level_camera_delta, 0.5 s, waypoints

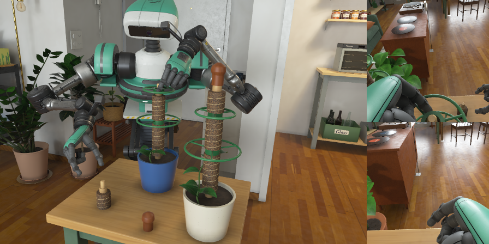R -267 396 777, 53 77 -37, -57 -1 -82, 43, tips 15 7 125, 15 86 125, 6 44 74, -10 40 66, -21 39 60. L -67 170 885, -48 87 0, 0 0 100, 19, tips 15 -22 124, 16 -67 125, 7 -45 63, -10 -43 56, -22 -42 51. Base. Camera 516, 1 30 95, 100 -4 0

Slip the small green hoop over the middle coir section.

R500501500500500500498t500500500i500496500m500500500r500500500l500500500 L500508500499500501485t502490498i501510498m500500500r500500500l500500500 B500500500
